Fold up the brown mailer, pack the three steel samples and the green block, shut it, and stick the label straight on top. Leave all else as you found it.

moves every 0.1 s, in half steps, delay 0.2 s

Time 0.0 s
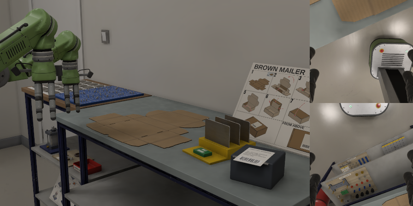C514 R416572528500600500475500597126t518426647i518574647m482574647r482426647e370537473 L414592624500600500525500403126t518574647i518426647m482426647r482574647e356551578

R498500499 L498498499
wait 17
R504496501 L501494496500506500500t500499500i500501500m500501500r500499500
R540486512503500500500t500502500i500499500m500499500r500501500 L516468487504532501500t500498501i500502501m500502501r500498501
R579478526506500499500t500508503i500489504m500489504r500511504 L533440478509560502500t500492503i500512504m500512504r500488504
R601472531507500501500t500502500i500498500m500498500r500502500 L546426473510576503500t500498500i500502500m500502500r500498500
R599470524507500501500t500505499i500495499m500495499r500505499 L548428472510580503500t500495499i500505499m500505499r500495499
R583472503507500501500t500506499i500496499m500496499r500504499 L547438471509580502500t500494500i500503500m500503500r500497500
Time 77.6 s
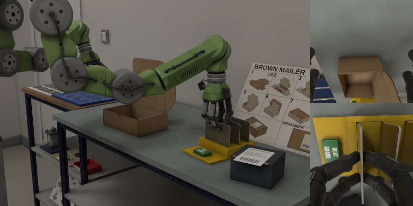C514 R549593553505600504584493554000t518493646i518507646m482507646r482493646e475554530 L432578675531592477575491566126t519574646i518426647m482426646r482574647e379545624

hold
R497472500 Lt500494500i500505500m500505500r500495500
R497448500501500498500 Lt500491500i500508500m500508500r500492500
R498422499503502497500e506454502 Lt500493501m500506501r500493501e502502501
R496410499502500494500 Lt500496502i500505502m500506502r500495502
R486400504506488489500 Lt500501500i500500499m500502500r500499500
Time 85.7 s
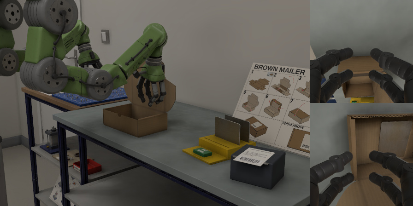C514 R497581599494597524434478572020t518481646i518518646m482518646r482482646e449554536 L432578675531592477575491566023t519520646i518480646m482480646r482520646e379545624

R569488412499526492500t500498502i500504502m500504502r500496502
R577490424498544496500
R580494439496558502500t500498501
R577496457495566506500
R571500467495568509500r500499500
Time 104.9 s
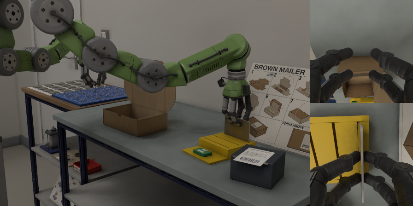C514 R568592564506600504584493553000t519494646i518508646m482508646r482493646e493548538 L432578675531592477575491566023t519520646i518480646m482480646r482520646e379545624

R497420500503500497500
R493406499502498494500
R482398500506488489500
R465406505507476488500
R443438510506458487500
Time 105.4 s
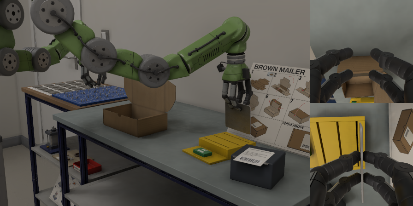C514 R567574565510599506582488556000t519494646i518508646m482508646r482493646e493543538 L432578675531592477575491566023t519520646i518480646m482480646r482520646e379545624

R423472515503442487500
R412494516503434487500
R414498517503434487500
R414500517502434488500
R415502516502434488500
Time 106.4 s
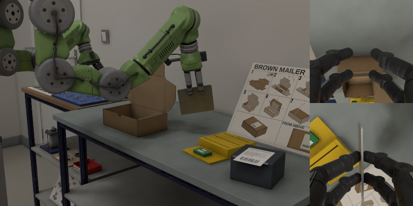C514 R528567574516594530487472595000t519494646i518508646m482508646r482493646e462554531 L432578675531592477575491566023t519520646i518480646m482480646r482520646e379545624

R414502523504434488500
R410502535505438491500
R407502551504444495500
R415502570503460503500
R425504583501478508500
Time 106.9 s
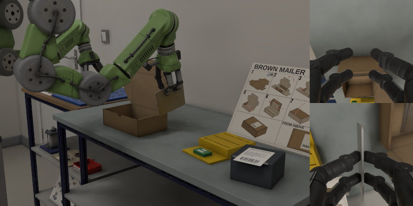C514 R508567580508592538441474576000t519494646i518508646m482508646r482493646e450556528 L432578675531592477575491566023t519520646i518480646m482480646r482520646e379545624

R433504592500490513500
R436504595500494516500
R437504593502496517500
R438504592502498517500
R440512593498500519500
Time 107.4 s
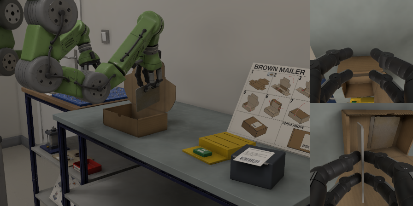C514 R488569606492592538432467566000t519494646i518508646m482508646r482493646e449556538 L432578675531592477575491566023t519520646i518480646m482480646r482520646e379545624

R443522593495500522500
R447532594494500526500
R453534586494500526500
R471520554496500517500
R488504518
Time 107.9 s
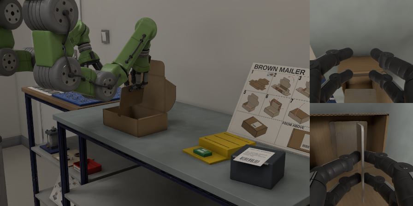C514 R474576630474591532439458568000t519494646i518508646m482508646r482493646e453558555 L432578675531592477575491566023t519520646i518480646m482480646r482520646e379545624

hold
hold
hold
hold
R503500500
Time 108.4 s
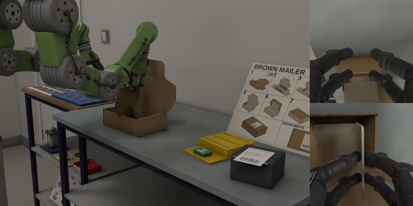C514 R472577632471590532440457568000t519494646i518508646m482508646r482493646e453559556 L431578675531592477575491566023t519520646i518480646m482480646r482520646e379545624

R504502498
hold
hold
hold
R498524496
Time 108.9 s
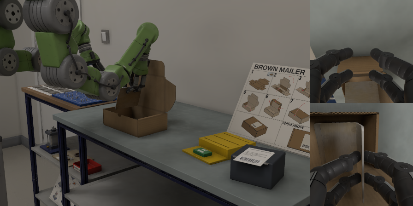C514 R473577632471590532440457568000t519494646i518508646m482508646r482493646e454559556 L432578675531592477575491566023t519520646i518480646m482480646r482520646e379545624

R500552497
R501568496
R501562496t500508497i500487494
R502550494
R505534491
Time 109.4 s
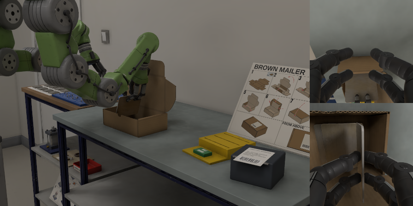C514 R473590632471590532440457568000t519494646i518508646m482508646r482493646e452566554 L432578675531592477575491566023t519520646i518480646m482480646r482520646e379545624

R512528482
R520528472
R525534466
R524538471t500507497i500491496m500492497r500509496
R514530483t500503498i500497499m500498499r500504498
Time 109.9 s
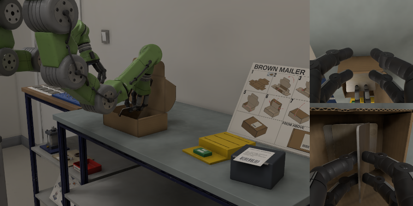C514 R477598628471590532440457568000t519493647i518507646m482507645r482492647e452569550 L431578675531592477575491566023t519520646i518480646m482480646r482520646e379545624

R501520496498500499500t500501499i500501500m500501500r500501499
R494512501497500497500t500501499i500502501m500502501r500501499
R493512505495500496500t500503499r500502499
R493510505t500502499i500501500m500501500r500501499
R495512503497500497500t500500498i500503500m500504500r500498499
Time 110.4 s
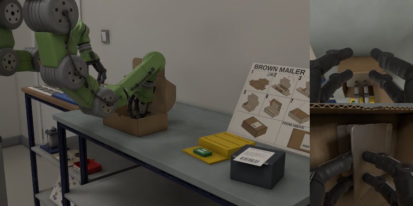C514 R478603626471590532440457568005t519488648i518509646m482509646r482489647e451571548 L432578675531592477575491566023t519520646i518480646m482480646r482520646e379545624

R500524497t500493498i500510500m500511500r500492499
R505534491t500491497i500513500m500514500r500489498
R511524483t500492497i500513500r500490499
R516508477i500504500m500502500r500495500
R520500475t500495500i500498500r500497500
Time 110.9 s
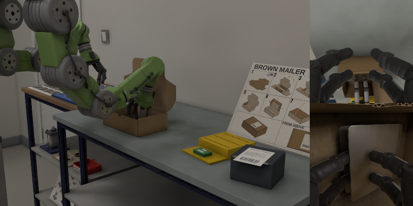C514 R478610626472591530440459569024t519480646i518520646m482521646r482480646e450572548 L432578675531592477575491566023t519520646i518480646m482480646r482520646e379545624

R519500477t500500501r500502500
R510498485t500505500i500492498m500493498r500508498
Rt500502502i500499501m500499501r500503501
Rt500502501i500500501
Rt500501500i500497500m500498500r500502500
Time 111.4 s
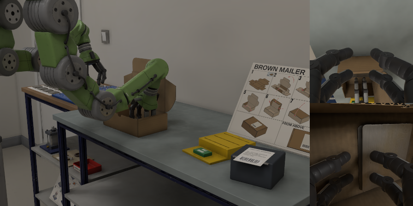C514 R482610621473591530440459569023t519479646i518518646m482518645r482482645e451572545 L432578675531592477575491566023t519520646i518480646m482480646r482520646e379545624

R501492498500500497500t500501500i500501500m500501500r500499500
R501454498494500492500i500501500
R498412499489500488500
R500388497486500486500
R504390488486500486500t500497500i500504500m500504500r500496500
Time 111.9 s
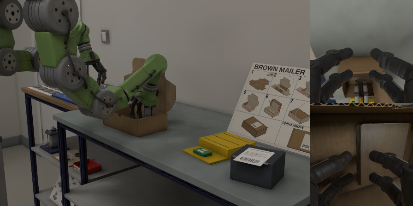C514 R483602621477594527438465570024t519480646i518519646m482520646r482480646e452569548 L432578675531592477575491566023t519520646i518480646m482480646r482520646e379545624

R523416459490500487500
R542446426497500487500
R554470405501500486500t500496500i500504500m500504500r500496500
R558478400504500485500
R559482401503500487500t500495500i500506500m500505500r500495500
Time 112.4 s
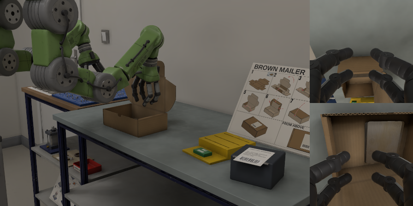C514 R489584611488597521435476572030t519477647i518523646m482523646r482477646e452559547 L431578675531592477575491566023t519520646i518480646m482480646r482520646e379545624

R558484403503500487500t500498500i500503500m500503500r500497500
R557486405502502488500t500495500i500506500m500506500r500494500
R560488404499502489500t500497500i500503500m500503500r500497500
R564492405495504491500t500494500i500506500m500506500r500494500
R566498406491506495500t500498500i500502500m500502500r500497500
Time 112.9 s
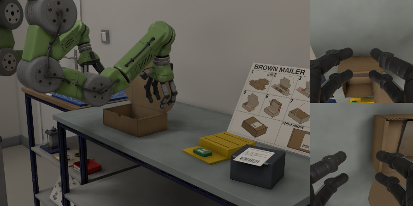C514 R506579585500597525433482572045t519470647i518530647m482530646r482470646e450557532 L432578675531592477575491566023t519520646i518480646m482480646r482520646e379545624

R569504409486510499500t500495500i500505500m500505500r500495500
R569508412482512500500t500497500i500503500m500503500r500497500
R571510413480512502500t500495500i500505500m500505500r500495500
R571512413479512504500t500498500i500503500m500503500r500497500
R569518415479512504500t500496500i500505500m500505500r500495500
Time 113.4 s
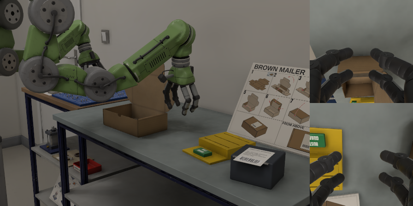C514 R524581562502599513439491579056t519464647i518536647m482536646r482464646e457551528 L432578675531592477575491566023t519520646i518480646m482480646r482520646e379545624

R564528421480512502500i500503500m500503500r500497500
R544556443487508500500t500495500i500505500m500505500r500495500
R522580469493504499500
R506562489
R500526497
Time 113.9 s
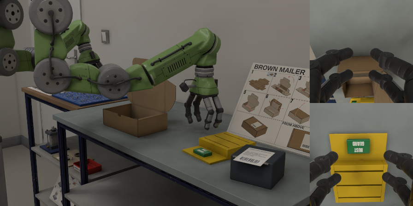C514 R537590545499600501445499584066t519459647i518541647m482541646r482459646e466550527 L432578675531592477575491566023t519520646i518480646m482480646r482520646e379545624

hold
hold
hold
hold
hold
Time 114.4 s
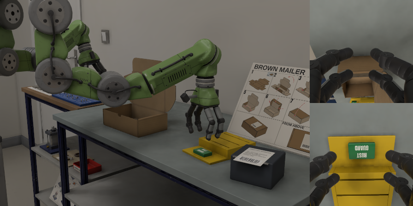C514 R537596545500600500446500584069t519458647i518542647m482542646r482458646e466556526 L432578675531592477575491566023t519520646i518480646m482480646r482520646e379545624

hold
R497498500
hold
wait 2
R497522497
R495544496
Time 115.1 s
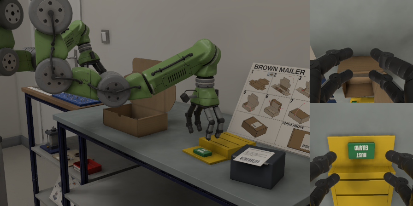C514 R537596545500600500446500584069t519458647i518542647m482542646r482458646e466556526 L432578675531592477575491566023t519520646i518480646m482480646r482520646e379545624

R495554496500502500500
R498546499r500501500
R497544500
R497538500
R498522499t500501500
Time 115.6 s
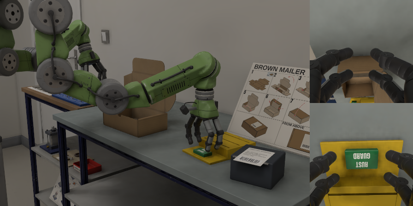C514 R537608545500600500446500584069t519457647i518542647m482542646r482458646e464563526 L432578675531592477575491566023t519520646i518480646m482480646r482520646e379545624

R498506499
hold
Rt500503500i500497500m500497500r500503500
Rt500508500i500492500m500491500r500508500
Rt500512500i500488500m500488500r500512500
Rt500511500i500488500m500488500r500511500
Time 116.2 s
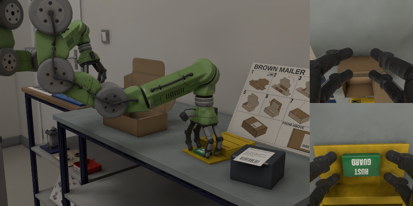C514 R537611545500600500446500584067t519459647i518542647m482542646r482459646e463564526 L432578675531592477575491566023t519520646i518480646m482480646r482520646e379545624

Rt500503499i500495499m500495499r500505499
Rt500505498i500490498m500491498r500508498
Rt500509498i500486497m500487497r500513497
hold
Ri500488498r500512498
hold
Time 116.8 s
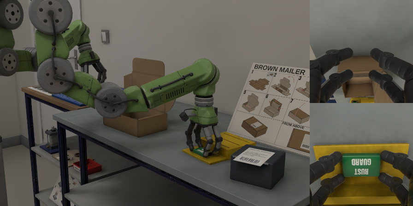C514 R537611545500600500446500584051t519467646i518534646m482533646r482467646e463564526 L432578675531592477575491566023t519520646i518480646m482480646r482520646e379545624

Ri500487498
R498492499
R498456499
R497414500
R493392505
R483396515503498500500
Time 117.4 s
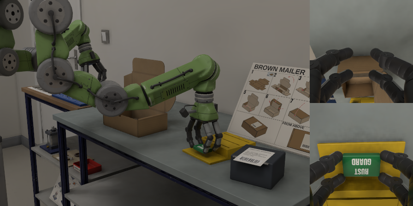C514 R537605545501600500446500584051t519467646i518534647m482533646r482467646e464563526 L432578675531592477575491566023t519520646i518480646m482480646r482520646e379545624

R464420538506494499500
R445448561508490496500
R433472577510490498500
R429484581511490496500
R428490586511490496500
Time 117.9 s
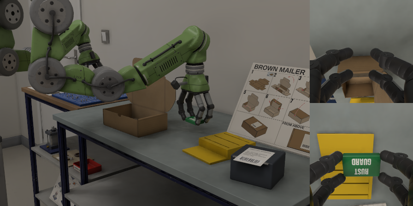C514 R529585554503600504442499582051t519467647i518534647m482533646r482467646e461552528 L432578675531592477575491566023t519520646i518480646m482480646r482520646e379545624

R428492583511490496500
R428492583513490497500
R429494584510490498500
R432498584506492499500
R435500586503494503500
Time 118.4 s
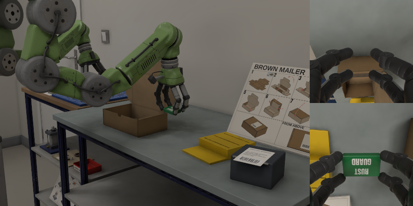C514 R509582578507599514435494576051t519467647i518534647m482533646r482467646e449558532 L432578675531592477575491566023t519520646i518480646m482480646r482520646e379545624

R437504588501498506500
R435508589497498507500
R438508589495500506500
R438508589495500506500
R438508589495500506500
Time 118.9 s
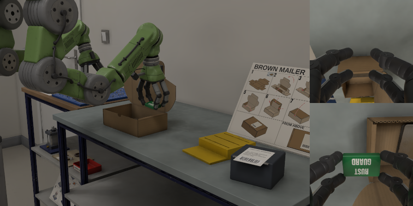C514 R495584599504599513433493574051t519467646i518534647m482533646r482467646e447558539 L432578675531592477575491566023t519520646i518480646m482480646r482520646e379545624

R438508589494500508500
R438508589494500508500
R441510586495500506500
R449534572495500503500
R459554554496500499500
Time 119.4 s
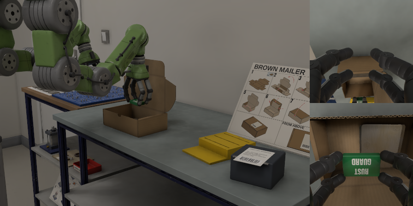C514 R479586623498600506434494575051t519467647i518534647m482533646r482467646e447555554 L432578675531592477575491566023t519520646i518480646m482480646r482520646e379545624

R474542528497500497500
R491514508
hold
hold
hold
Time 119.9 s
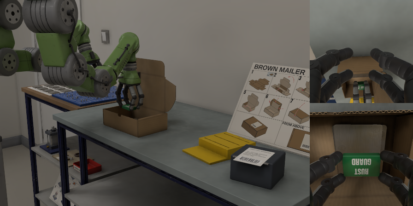C514 R472594633498600502434497575051t519467647i518534647m482533646r482467646e446558564 L432578675531592477575491566023t519520646i518480646m482480646r482520646e379545624

R501500496502500501500
hold
R501500496
R501498496
Re496456492
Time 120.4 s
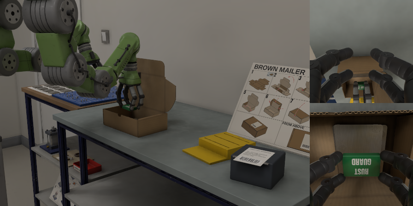C514 R472595633498600503434497575051t519467647i518534647m482533646r482467646e446559564 L432578675531592477575491566023t519520646i518480646m482480646r482520646e379545624

hold
R500502497
R500524497498500499500
R500548497497500497500e497516497
R500560497495500496500e494516495
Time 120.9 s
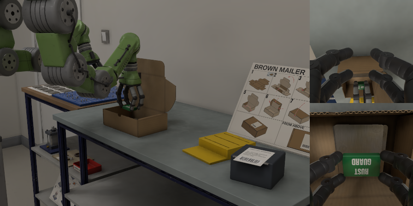C514 R472596632498600502434497575051t519467647i518534647m482533646r482467646e446560564 L431578675531592477575491566023t519520646i518480646m482480646r482520646e379545624

R500556497498500496500e492518494
R500544497500500497500
R498532496t500506499i500490498m500491499r500509499
R500516497t500502500i500497500m500497500r500503500
Rt500499500i500501500m500501500r500499500
